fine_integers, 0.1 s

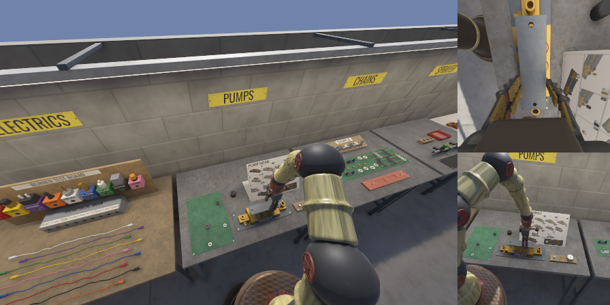R 563 -35 128, 0 1 -100, 94 35 0, 57. Base. Camera 63 196 1058, 72 5 -69, 7 -100 0
56315,-3538,12797,-17897,-25761,-65,5721,0,0,0

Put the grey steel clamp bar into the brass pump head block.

56333,-3488,12434,-17832,-25672,-117,4781,1,-2,1
